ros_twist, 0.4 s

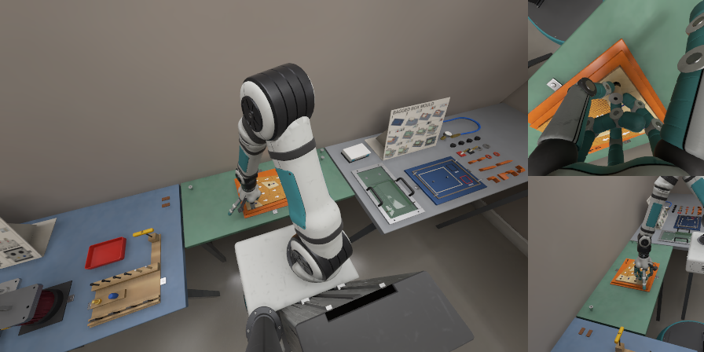R 397 113 60, 0 0 -100, 100 0 0, 16, tips 0 -17 147, 112 -37 129, 9 13 146, -9 13 146, 20 7 93. Base. Camera 9 167 867, 53 -17 -83, -30 -95 0

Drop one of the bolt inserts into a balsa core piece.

twist: {linear: {x: -0.002, y: 0.003, z: -0.001}, angular: {x: 0.00, y: 0.00, z: 0.00}}
gripper: {position: 0.002}
thumb: {thumb_x: 0.000, thumb_y: 0.000, thumb_z: 0.000}
index: {index_x: 0.000, index_y: 0.000, index_z: 0.000}
middle: {middle_x: 0.000, middle_y: 0.000, middle_z: 0.000}
ring: {ring_x: 0.000, ring_y: 0.000, ring_z: 0.000}
little: {little_x: 0.000, little_y: 0.000, little_z: 0.000}
cmd_vel: {linear: {x: 0.000, y: 0.000}, angular: {z: 0.000}}
